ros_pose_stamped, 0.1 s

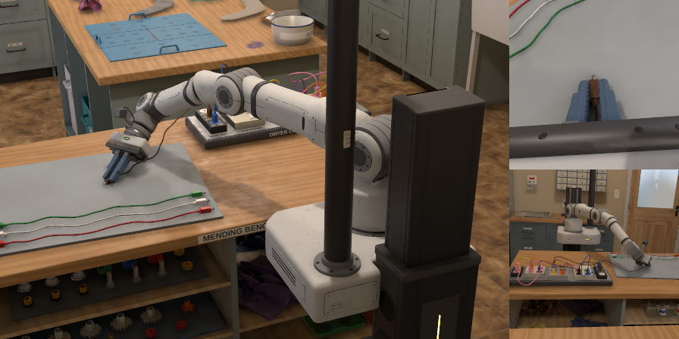R 634 452 23, -49 66 -57, 81 59 -1, 12. Base. Camera -1238 728 937, 85 -30 -44, -35 -94 -2
pose: {position: {x: 0.6336, y: 0.4521, z: 0.0231}, orientation: {x: -0.402, y: -0.788, z: -0.208, w: 0.417}}
gripper: {position: 0.0117}
base: {forward: 0.0000, left: 0.0000, turn_left: 0.000}

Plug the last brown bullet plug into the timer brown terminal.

pose: {position: {x: 0.6343, y: 0.4515, z: 0.0209}, orientation: {x: -0.403, y: -0.789, z: -0.206, w: 0.415}}
gripper: {position: 0.0002}
